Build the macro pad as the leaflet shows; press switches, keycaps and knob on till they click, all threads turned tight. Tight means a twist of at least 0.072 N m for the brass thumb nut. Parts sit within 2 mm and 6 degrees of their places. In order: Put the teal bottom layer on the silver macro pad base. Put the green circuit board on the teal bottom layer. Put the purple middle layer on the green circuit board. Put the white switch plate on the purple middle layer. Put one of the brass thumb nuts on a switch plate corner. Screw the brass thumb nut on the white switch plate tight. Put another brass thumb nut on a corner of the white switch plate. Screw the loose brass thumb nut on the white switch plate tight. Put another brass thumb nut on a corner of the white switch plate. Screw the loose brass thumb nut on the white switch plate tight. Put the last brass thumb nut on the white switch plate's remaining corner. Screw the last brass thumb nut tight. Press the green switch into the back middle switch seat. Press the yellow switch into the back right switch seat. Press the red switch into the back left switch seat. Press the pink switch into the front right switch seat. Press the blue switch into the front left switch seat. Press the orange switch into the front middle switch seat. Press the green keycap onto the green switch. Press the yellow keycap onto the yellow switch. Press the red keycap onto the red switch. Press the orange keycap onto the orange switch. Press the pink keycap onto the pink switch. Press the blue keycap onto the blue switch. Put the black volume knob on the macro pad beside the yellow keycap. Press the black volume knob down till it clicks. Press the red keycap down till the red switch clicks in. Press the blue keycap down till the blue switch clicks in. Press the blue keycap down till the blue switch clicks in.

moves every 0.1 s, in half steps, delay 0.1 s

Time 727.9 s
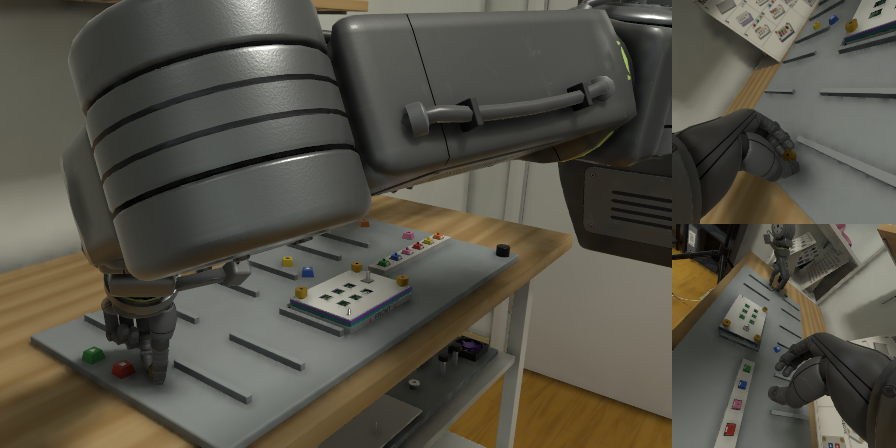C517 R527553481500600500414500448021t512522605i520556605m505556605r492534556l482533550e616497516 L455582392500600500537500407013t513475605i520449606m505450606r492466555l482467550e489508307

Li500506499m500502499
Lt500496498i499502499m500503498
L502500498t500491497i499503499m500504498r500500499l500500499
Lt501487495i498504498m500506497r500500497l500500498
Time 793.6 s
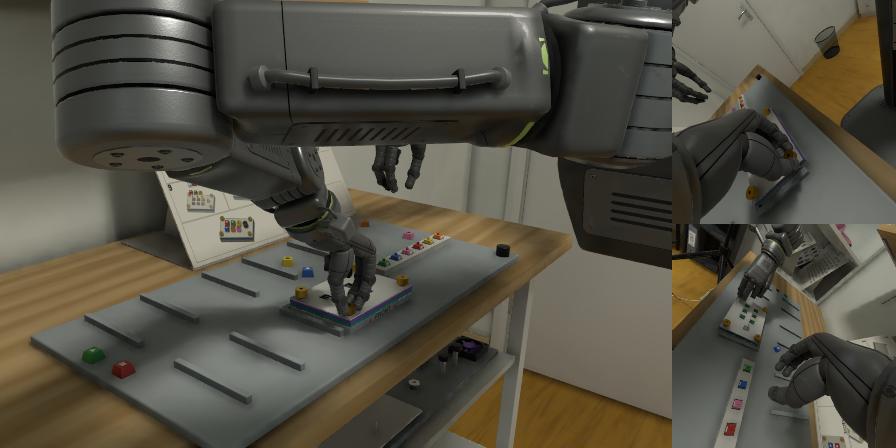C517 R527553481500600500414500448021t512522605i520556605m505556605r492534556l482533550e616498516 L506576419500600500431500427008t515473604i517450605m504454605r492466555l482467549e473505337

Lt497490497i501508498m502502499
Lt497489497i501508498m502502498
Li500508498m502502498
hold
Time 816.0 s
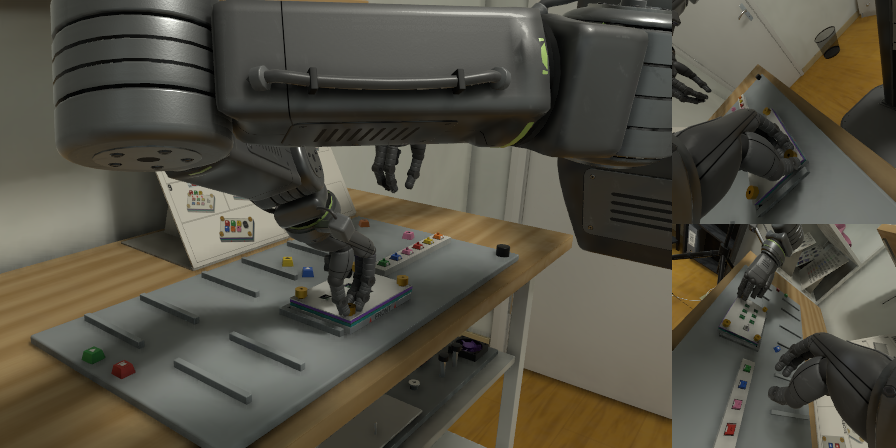C517 R527553481500600500415500448021t512522605i520556605m505556605r492534556l482533550e616498516 L506576419500600500431500427008t516473605i518450606m503454605r492466555l482466549e473505337

Lt496490497i500508498m502502499
Li500509498
Lt497489497i500509498m502502498
Lt497489497i500510498m502502498
Lt497488497m502502498
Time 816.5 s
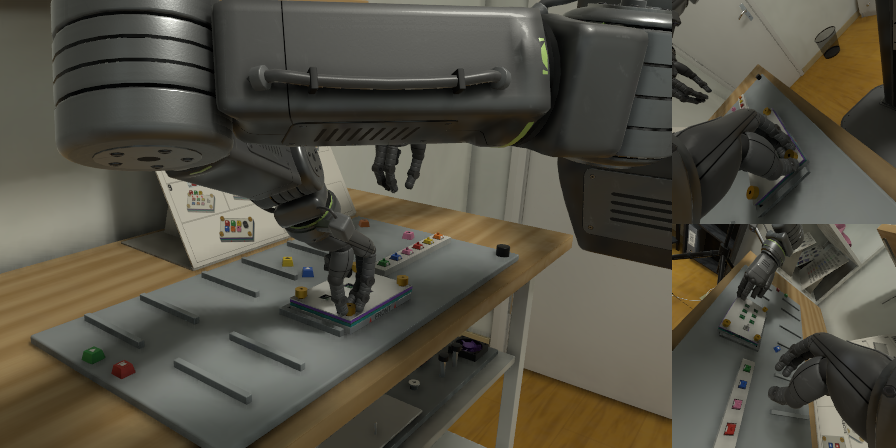C517 R527553481500600500414500448021t512522605i520556605m505556605r492534556l482533550e616498516 L506576419500600500431500427008t514473605i520451607m506453606r492466555l482466549e473505337

Li499510497
Lt496499499i501502499m501498500
Lt495502499i503501499m500496500
Lt495504499i503499500m499494500
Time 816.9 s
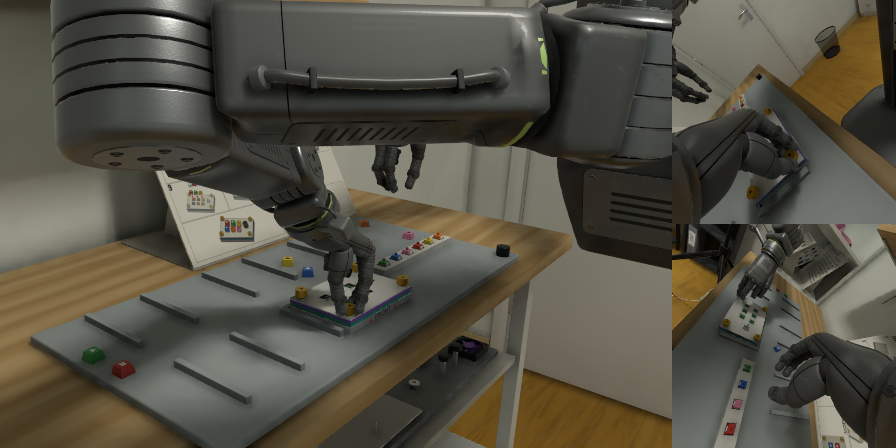C517 R527553481500600500414500448021t512522605i520556605m505556605r492534556l482533550e616498516 L506576419500600500432500427008t512473605i523454606m508451605r492466555l482466549e473505337

Lt498504500i503498500m498496500
Lt503503500i500495500m495500500
Lt507502500i496494500m494504500
Lt509500500i494494500m494505500
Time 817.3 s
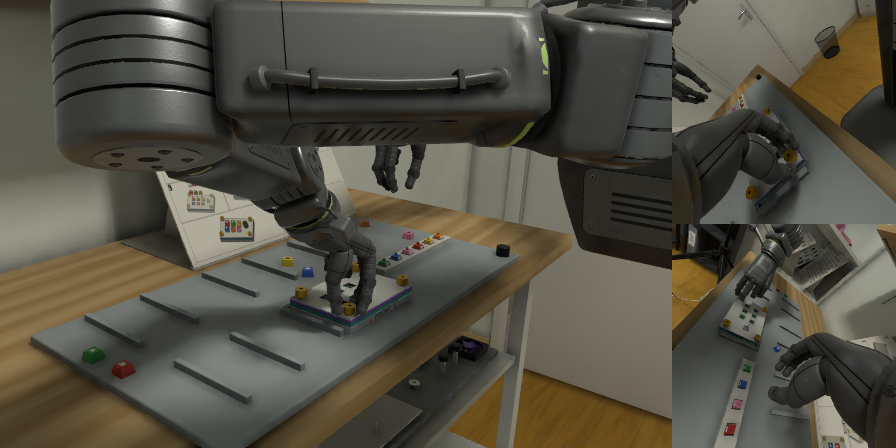C517 R527553481500600500414500448021t512522605i520556605m505556605r492534556l482533550e616498516 L506576419500600500431500427015t508477605i526452606m506446605r492466555l482466549e473505337

Lt506498500i495497500m497505500
Lt503494499i496503499m500505499
Lt500489498i497508498m503507498
Lt499487497i497510498m504507498
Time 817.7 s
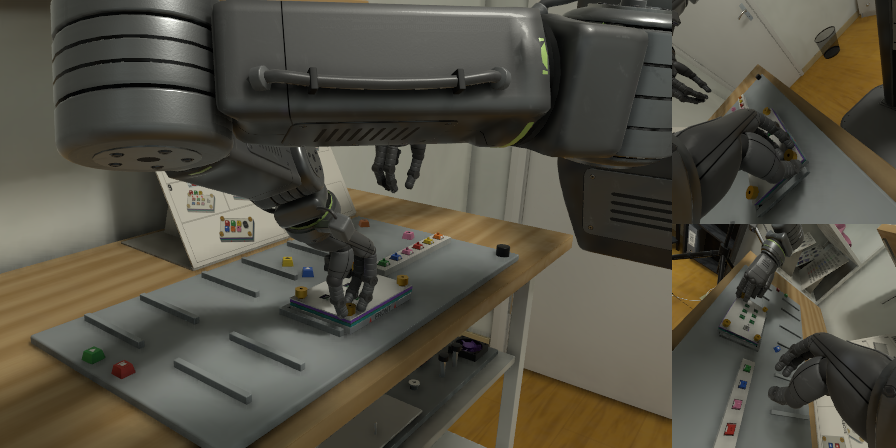C517 R527553481500600500415500448021t512522605i520556605m505556605r492534556l482533550e616498516 L506576419500600500431500427013t517475604i520448606m500452605r492466555l482466549e473505337

Lt496490498m503503499
Li499508498
Lm501501499
Lt496490497i501509498m502501499
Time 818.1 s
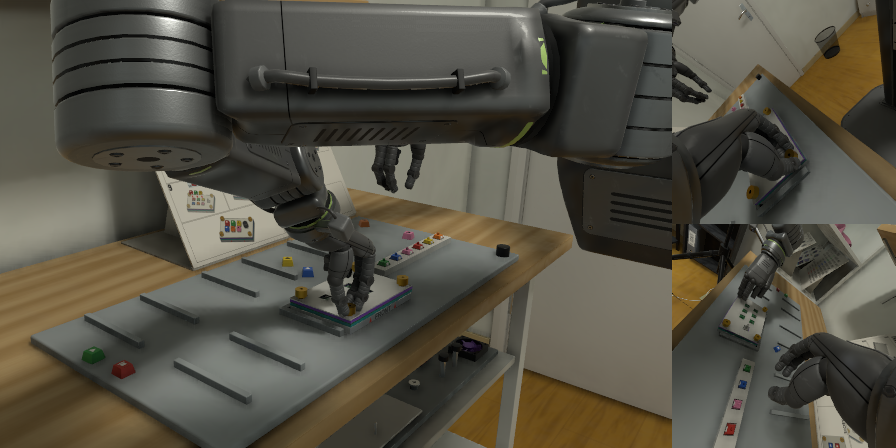C517 R527553481500600500414500448021t512522605i520556605m505556605r492534556l482533550e616498516 L506576419500600500431500427008t516473605i518450606m504455605r492466555l482466549e473505337

Lt496489497
Li501510498m502501499
Lt497489497i500510497m502501499
Li499511497m502501499
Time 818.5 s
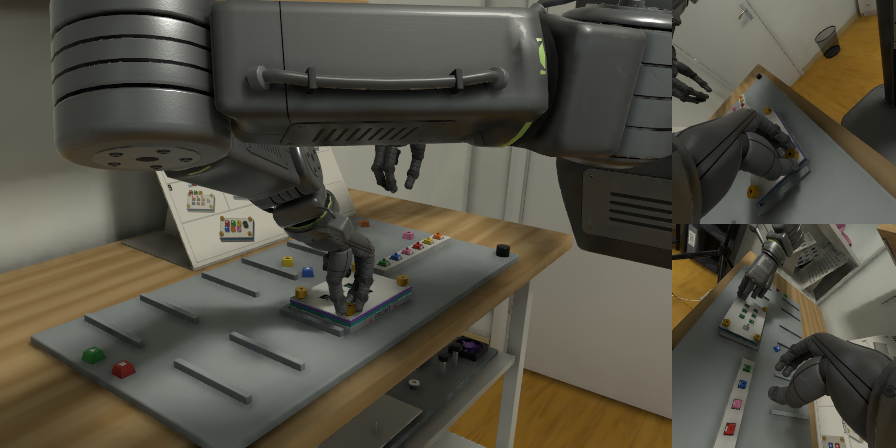C517 R526554481500600500414500448021t512522605i520556605m505556605r492534556l482533550e616498516 L505576420500600500432500427008t513472605i521451607m506454605r492466555l482466549e473505337

Lt498488497
Lt497501500i502502500m501497500
Lt496504500i504499500m499494500
hold
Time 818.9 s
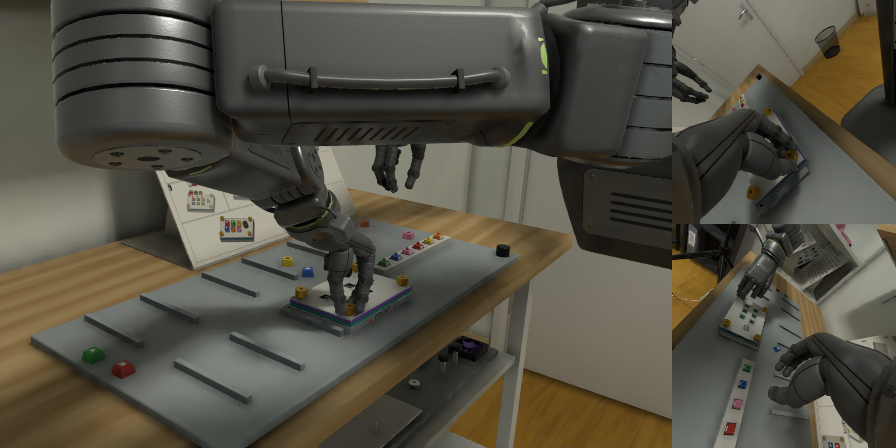C517 R527553481500600500414500448021t512522605i520556605m505556605r492534556l482533550e616498516 L506576419500600500432500427008t511473605i523454607m508451605r492466555l482466549e473505337

Lt501504499i501497499m496498500
Lt506502500i498493500m494502500
Lt509501500i496492500m493505500
Lt507499500i495495500m496505500
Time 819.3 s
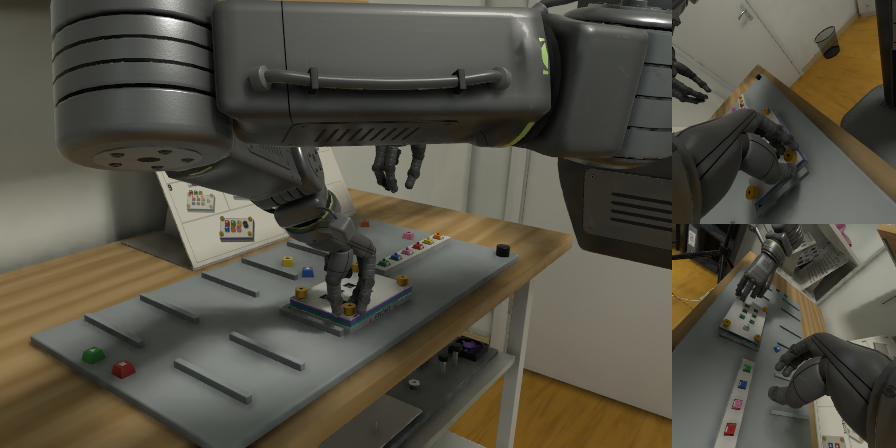C517 R527553481500600500415500448021t512522605i520556605m505556605r492534556l482533550e616498516 L506576419500600500431500427015t510477604i525452606m504447605r492466555l482466549e473505337

Lt504496499i496500499m499505499
Lt500490498i496506498m503506498
Lt499487497i497509498m504507498
Lt496490498i498509498m503504499
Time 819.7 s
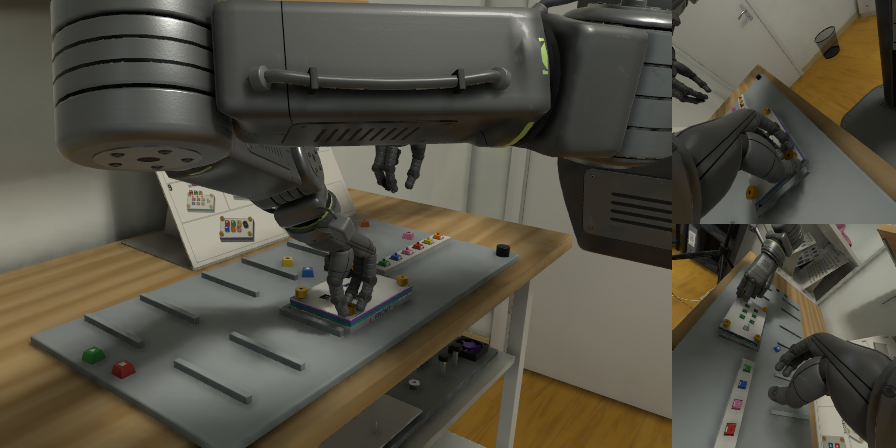C517 R527553481500600500415500448021t512522605i520556605m505556605r492534556l482533550e616498516 L506576419500600500431500427010t517474604i519449605m501453604r492466555l482466549e473505337

Lt496491498m502502500
Li500508498
Lt496490497m502502499
Lt496489497i501509498
Lm502502498
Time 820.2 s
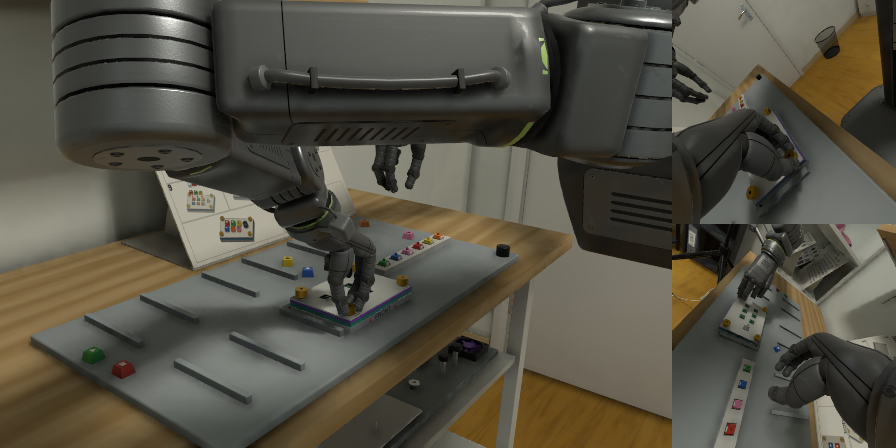C517 R527553481500600500414500448021t512522605i520556605m505556605r492534556l482533550e616498516 L506576419500600500431500427009t515473605i518451606m504454605r492466555l482466549e473505337

Li500510498m502502498
Lt497488497i499510497
hold
Lt496500500i502503499m501498500
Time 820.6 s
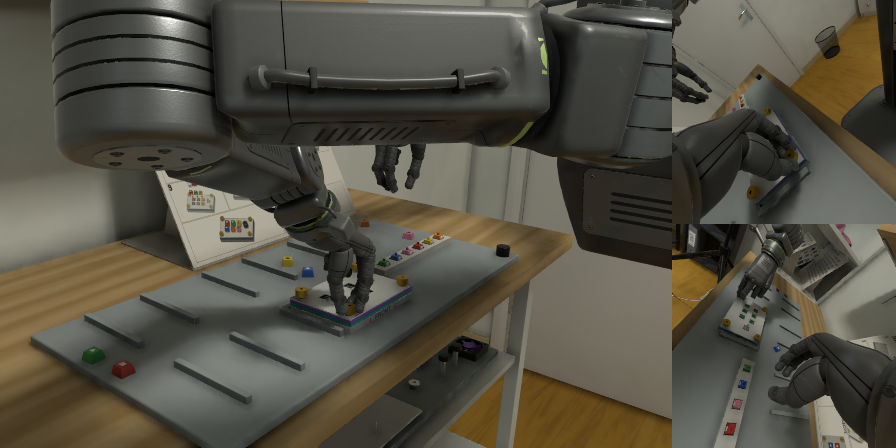C517 R527553481500600500414500448021t512522605i520556605m505556605r492534556l482533550e616498516 L506576419500600500431500427008t512473605i522453607m507452605r492466555l482466549e473505337

Lt496503499i504500499m500495500
Lt496504499m499494500
Lt500503500i502497500m497497500
Lt504503500i499495500m495500500
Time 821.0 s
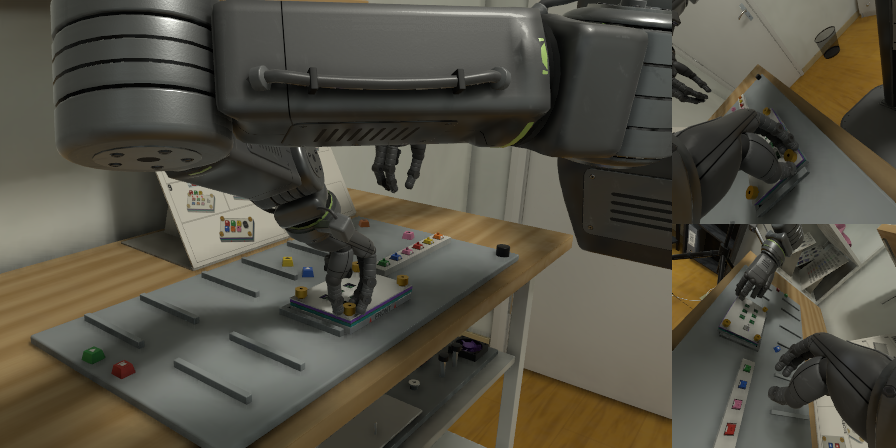C517 R527553481500600500414500448021t512522605i520556605m505556605r492534556l482533550e616498516 L506576419500600500431500427013t508476604i525453606m507447605r492466555l482466549e473505337

Lt507501500i496494500m494504500
Lt508500500i495495500m495505500
Lt505497500i496498500m498505500
Lt502493499i496504499m501506499
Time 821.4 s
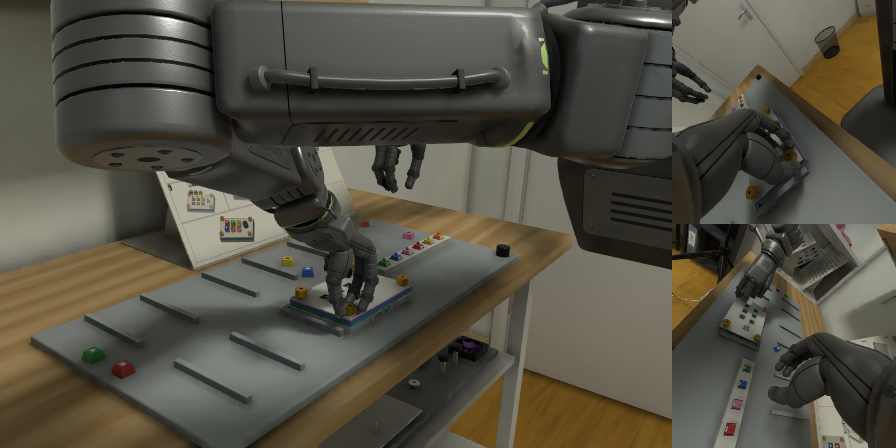C517 R527553481500600500415500448021t512522605i520556605m505556605r492534556l482533550e616498516 L506576419500600500431500427016t516477605i521447606m500450605r492466555l482466549e473505337

Lt499488498i497509499m503507498
Lt498488497i497510498m503507498
Lt496491498i499508498m503503499
Li499508498
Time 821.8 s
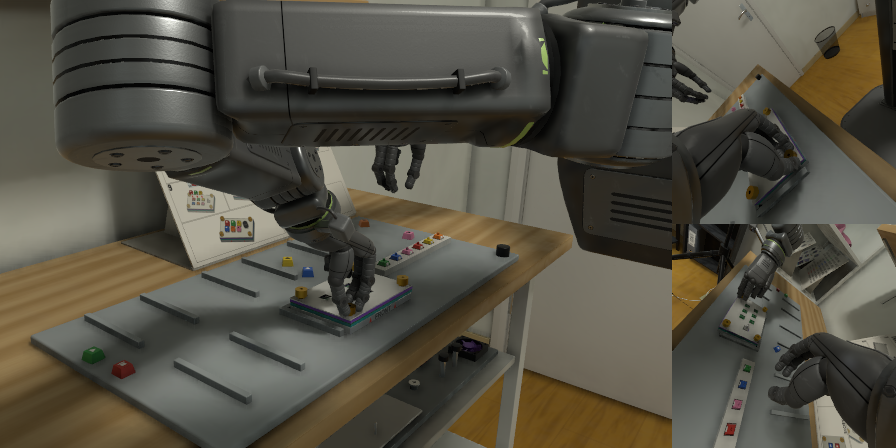C517 R527553481500600500415500448021t512522605i520556605m505556605r492534556l482533550e616498516 L506576419500600500431500427007t517473604i518450606m503455605r492466555l482466549e473505337

Lt496491497m501501499
Lt496490497i500508498m501501499
hold
Li500509497
Lt498490497i500509497m501501499
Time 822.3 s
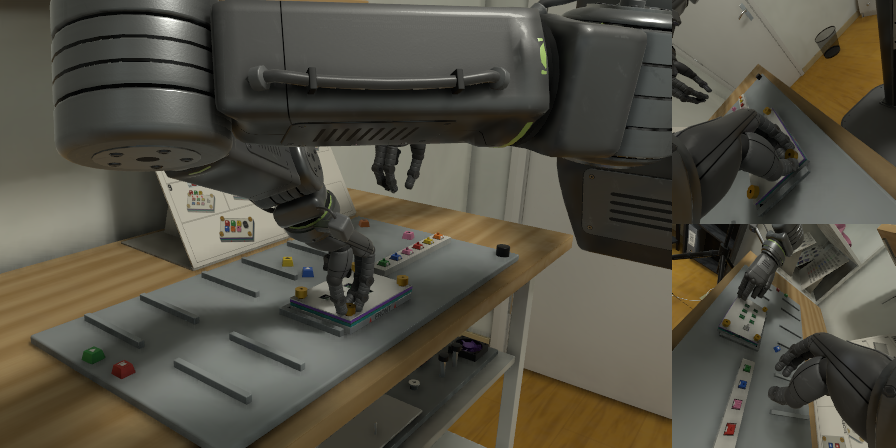C517 R527553481500600500414500448021t512522605i520556605m505556605r492534556l482533550e616498516 L505576419500600500431500427008t513473604i519450606m505454605r492466555l482466549e473505337

hold
Lm501501499
Lt499502500i502500499m499496500
Lt499505500i503498500m497494501
Lt500505500
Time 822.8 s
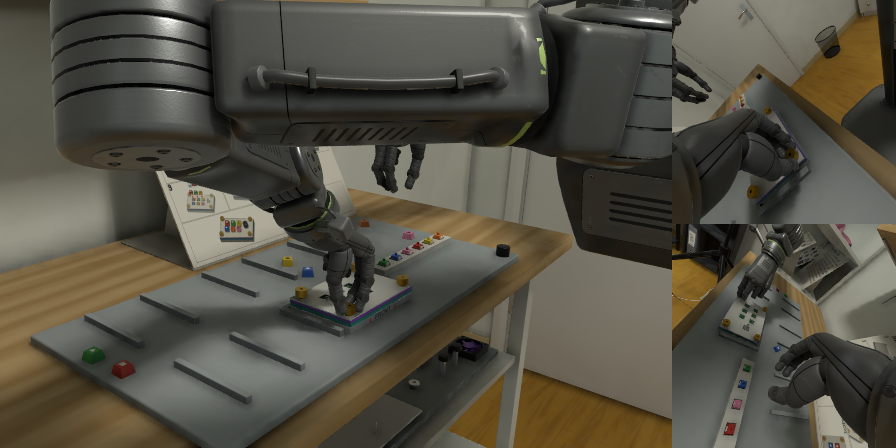C517 R526553481500600500414500448021t512522605i520556605m505556605r492534556l482533550e616498516 L505576420500600500432500427008t513473604i521451606m505454604r492466555l482466549e473505337

Lt502503500i500497500m497498500
Lt504501500i498497500m497502500
Lt504500500i497497500
Lt503498500i497499500m499503500
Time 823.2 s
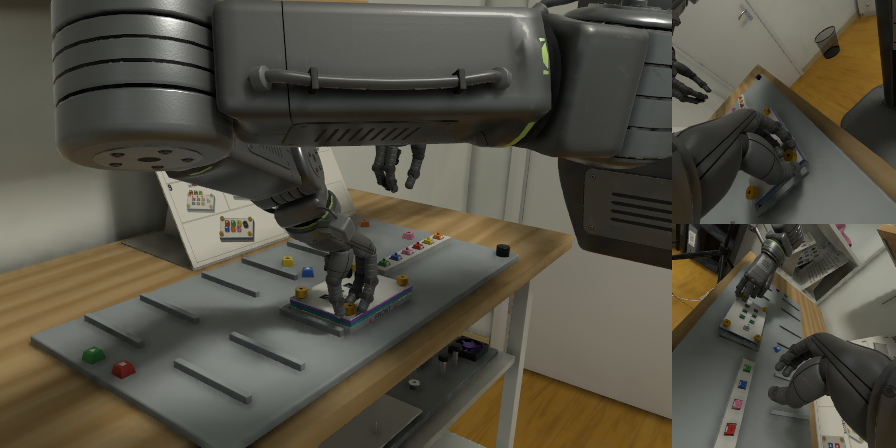C517 R527553481500600500415500448021t512522605i520556605m505556605r492534556l482533550e616498516 L506576419500600500431500427016t514477605i522448606m501449605r492466555l482466549e473505337

Lt501495499i497503499m501504499
Lt499490498i497508498m503506498
Lt498487497i498510498m504507498
Lt496490498i499509498m503504499
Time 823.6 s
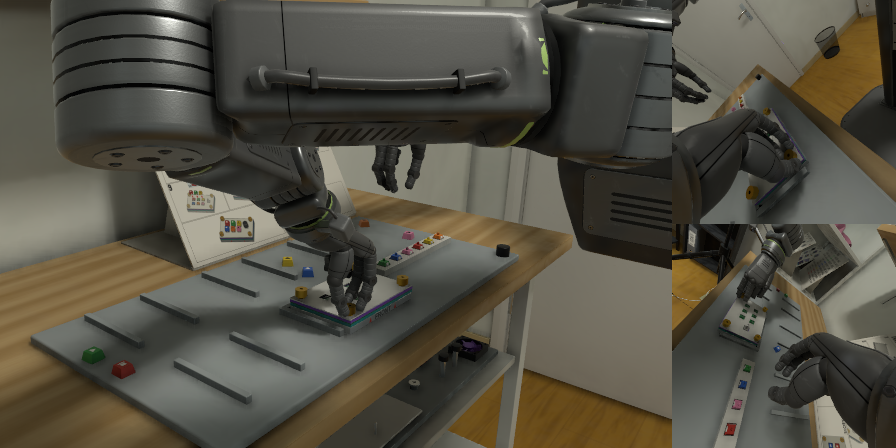C517 R527553481500600500415500448021t512522605i520556605m505556605r492534556l482533550e616498516 L506576419500600500431500427010t517474604i519449605m501454604r492466555l482466549e473505337

Lm502502499
Li499508498m501502500
hold
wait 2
Lt497490497
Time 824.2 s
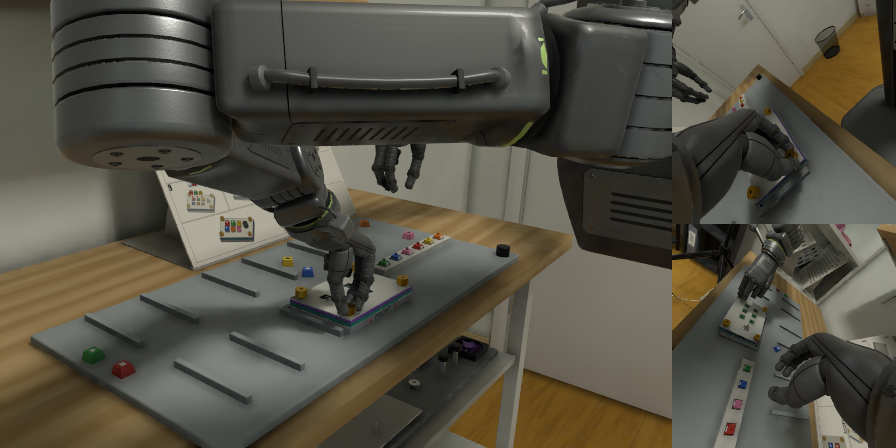C517 R527553481500600500414500448021t512522605i520556605m505556605r492534556l482533550e616498516 L506576419500600500431500427008t514473605i519451606m504455605r492466555l482466549e473505337

Li500508497
hold
Lt500491497i500506498m500502498
Lt501497499i501501499m499499499
Lt501503500i502497500m497496500
Lt501504500i502497500m497496500
Lt499504500i502498500
Li502500500m500497500
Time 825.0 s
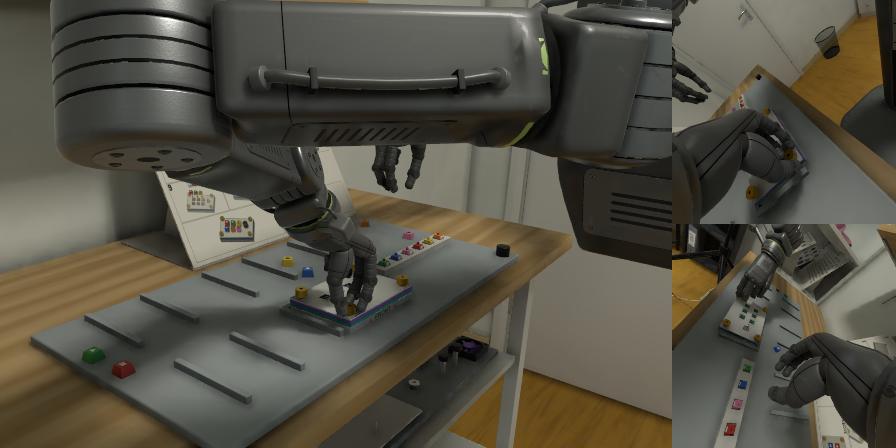C517 R527553481500600500415500448021t512522605i520556605m505556605r492534556l482533550e616498516 L506576419500600500431500427014t515476604i521448606m501451605r492466555l482466549e473505337

Lt497501500i503501500
Lt499500500i500499500m500501500
Li498498500m500499500
Lt499500500i497496499m503495500r500500501l500501501
hold
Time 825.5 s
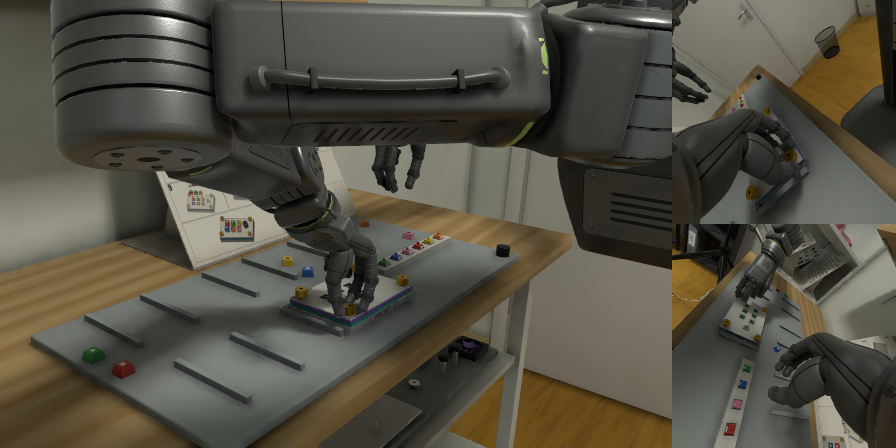C517 R527553481500600500415500448021t512522605i520556605m505556605r492534556l482533550e616498516 L506576419500600500431500427017t513478604i522447606m501449605r492466555l482466549e473505337

L502500498500502500500t499496500i499506499m503503500
L502500498500504500500t500494500i499505500m502504500
L502500498502506500500m501505500
L502500498502508500500t500495500i500505500m500505500
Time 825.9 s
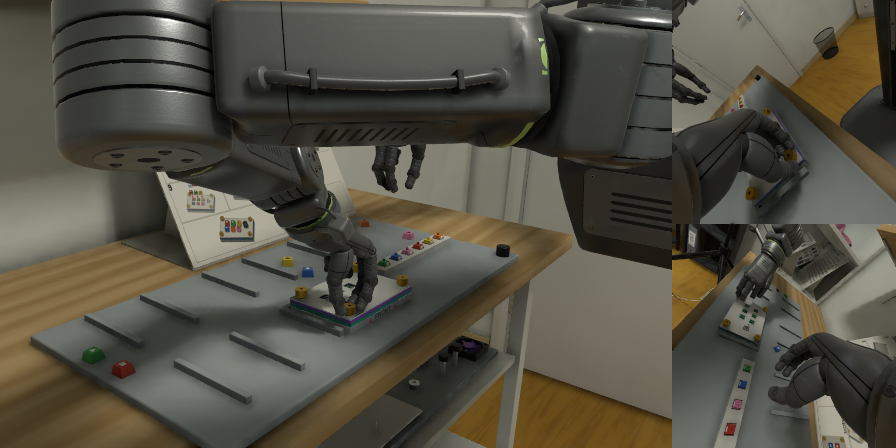C517 R527553481500600500415500448021t512522605i520556605m505556605r492534556l482533550e616498516 L506576419500600500430500428012t512474605i520450605m505449605r492466555l482467550e473505337

L500500498500508500500t500500499i500501500m500505500
L500500498500508500500m500505500
L500500498500508500500t501492498i499503499m500502499l500500499
L502500498500508500500t502484495i498507497m499505496r500500498l500500498
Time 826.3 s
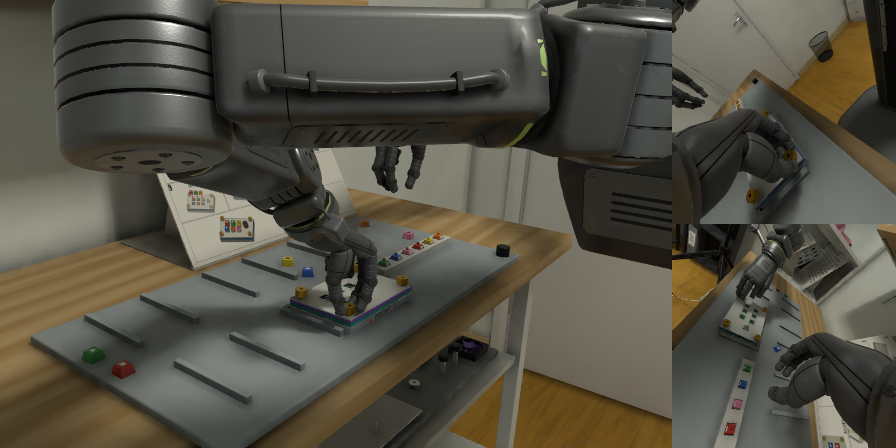C517 R527553481500600500414500448021t512522605i520556605m505556605r492534556l482533550e616498516 L506576419500600500427500432011t512474604i520450606m506452606r492466555l482467550e473506337

L500500498500512500500t502477492i498511496m499509494l501500498
L502498498500516500500t501484495i499508497m500506496r500500497l501500498
L502498498500524500500m500506497l501499498
L502498498500534500500r500500498
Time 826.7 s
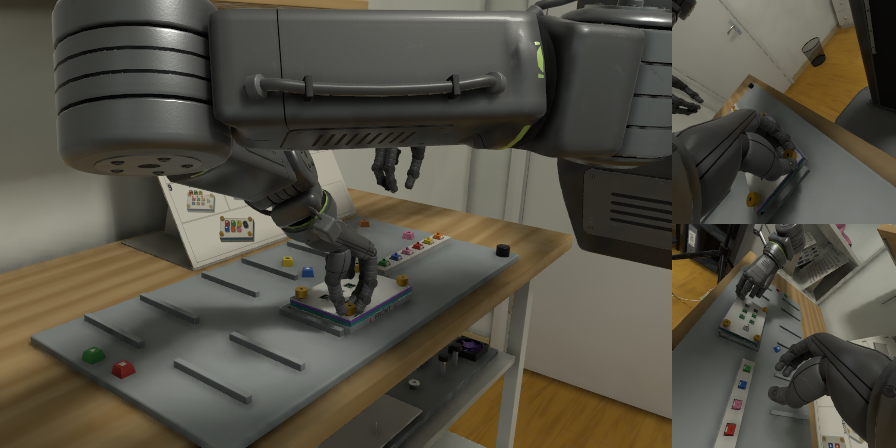C517 R526553481500600500415500448021t512522605i520556605m505556605r492534556l482533550e616498516 L506576419500600500422501437007t512472604i521452605m505452605r492466553l482467548e472506338

L500498498500544500500t502484494i498508497m499507497r500500498l500500498
L502498498500550500500r500500498l500500498e492502541
L502498498500552502500t500484494r500500498
L502498498500552502500r500500498l500500498
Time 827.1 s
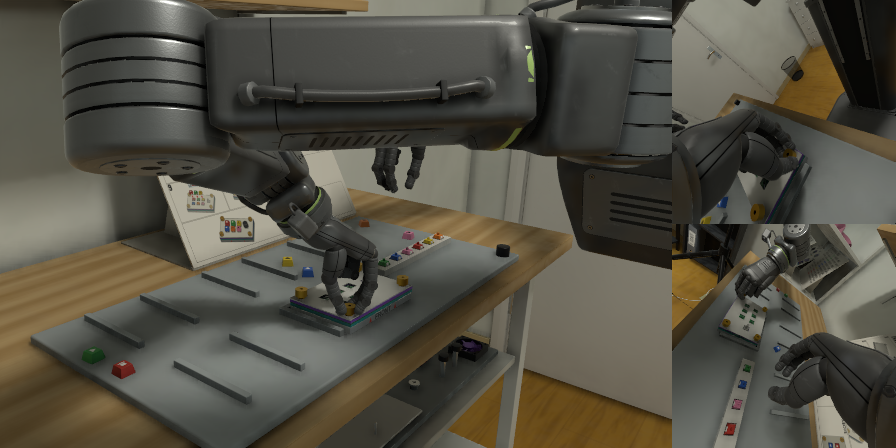C517 R527553481500600500414500448021t512522605i520556605m505556605r492534556l482533550e616498516 L506576419500600500409501459006t515471604i521452605m504453605r492466551l482467546e472507343

L502498498500552500500t498483494i497509497m501507497r500500498
L502498498500552500500i497510496r500499498l500499498
L502498498500552500500t497482493i498511496m500507496
L503498496500552500500t496481492i498512495e497500546
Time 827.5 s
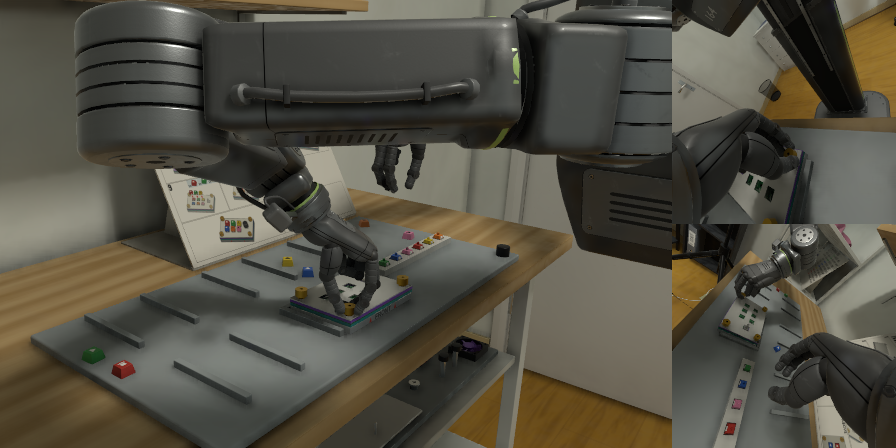C517 R527553481500600500414500448021t512522605i520556605m505556605r492534556l482533550e616498516 L506576419500600500401500489007t516471604i520450606m505453605r492466548l482466544e471508350

L503498496500552500500r500499499l500499499
L503498496500554502500t495481492e499480557
Re496496499 L502498498500554502500e502466562
L502498498500552502500e505456568
